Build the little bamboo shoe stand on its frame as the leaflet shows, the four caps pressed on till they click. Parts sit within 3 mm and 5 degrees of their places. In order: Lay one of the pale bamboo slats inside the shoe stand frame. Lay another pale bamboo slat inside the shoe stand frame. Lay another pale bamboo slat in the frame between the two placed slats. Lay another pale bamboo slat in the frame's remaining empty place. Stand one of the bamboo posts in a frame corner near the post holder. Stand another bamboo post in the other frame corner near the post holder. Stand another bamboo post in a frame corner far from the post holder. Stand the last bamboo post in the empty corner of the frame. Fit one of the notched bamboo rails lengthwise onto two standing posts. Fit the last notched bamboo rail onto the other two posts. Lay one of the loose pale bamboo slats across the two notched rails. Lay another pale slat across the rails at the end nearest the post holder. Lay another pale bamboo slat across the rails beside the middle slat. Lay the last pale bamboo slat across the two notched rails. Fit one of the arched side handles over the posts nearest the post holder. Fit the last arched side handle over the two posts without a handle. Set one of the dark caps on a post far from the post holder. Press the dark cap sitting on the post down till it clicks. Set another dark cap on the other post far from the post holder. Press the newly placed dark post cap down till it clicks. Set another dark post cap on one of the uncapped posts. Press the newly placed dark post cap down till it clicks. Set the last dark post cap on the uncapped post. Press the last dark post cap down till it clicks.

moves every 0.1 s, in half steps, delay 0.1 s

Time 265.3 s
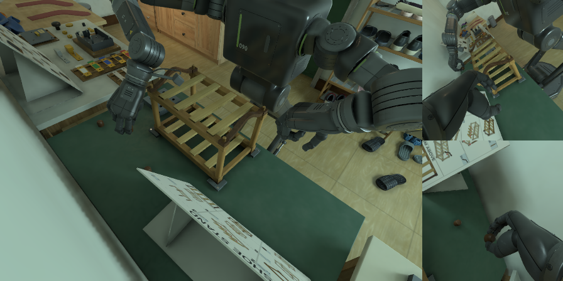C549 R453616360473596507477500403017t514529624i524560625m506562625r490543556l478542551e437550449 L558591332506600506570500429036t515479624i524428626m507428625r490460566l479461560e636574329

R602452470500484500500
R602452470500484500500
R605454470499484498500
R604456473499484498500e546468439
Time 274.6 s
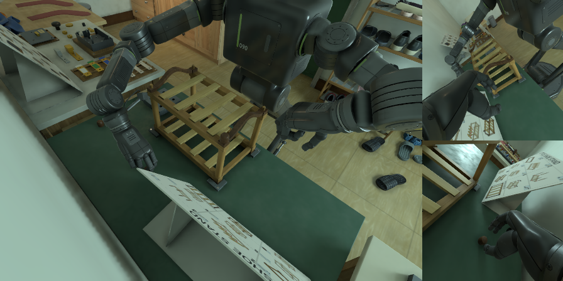C549 R459645349501600500572499431035t515522625i524572626m506572625r490540566l478539560e443589440 L557591332506600506570500429036t515479624i524428626m507428625r490460566l479461560e636574329

hold
hold
R499510503
R501522502
R501532502501500502500
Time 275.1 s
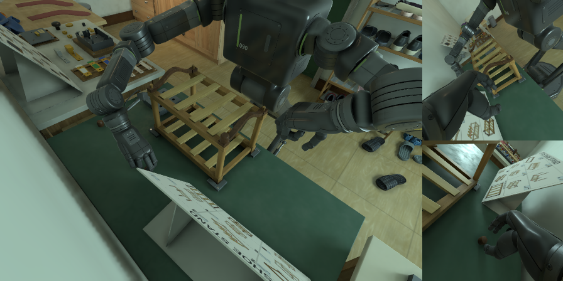C549 R458646349500600500572499431035t515522625i524572626m506572625r490540566l478539560e444590440 L557591332506600506570500429036t515479624i524428626m507428625r490460566l479461560e636574329

R501532502
R499530503
R499522503t500504500i500496500m500497500
R499512503t500506500i500494500m500495500
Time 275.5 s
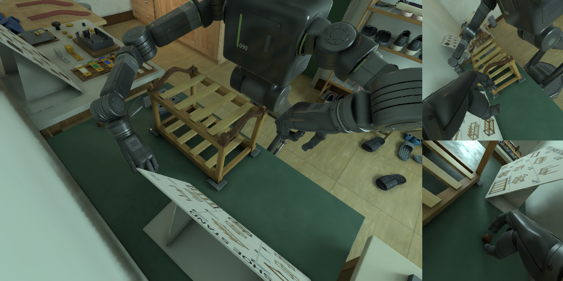C549 R458653349500600500572500431035t515522625i524572626m506572625r490540566l478539560e445593440 L557591332506600506570500429036t515479624i524428626m507428625r490460566l479461560e636574329

R501506502t500506500i500494500m500495500
Rt500506500i500494500m500495500
Rt500505500i500494500m500495500
Rt500505500i500494500m500495500
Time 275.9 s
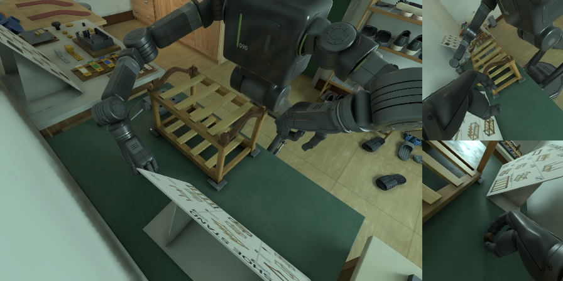C549 R458655349500600500572500431021t515529625i524564626m506565626r490540566l478539560e446594439 L557591332506600506570500429036t515479624i524428626m507428625r490460566l479461560e636574329

Rt500500499i500499500m500495500
Rt500503499i500497499m500499499
Rt501508498i499495499m500498499l501500499
Rt501513497i499493498m500497498r500500497l501500497
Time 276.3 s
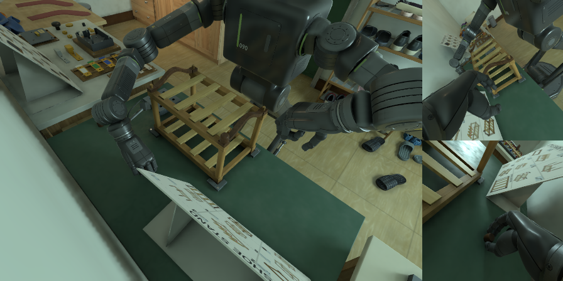C549 R458654349500600500572500431019t515528625i524562626m506562625r490540566l478539560e446594439 L557591332506600506570500429036t515479624i524428626m507428625r490460566l479461560e636574329

hold
Rr500500497l501500497
Rr500500497l501500497
hold
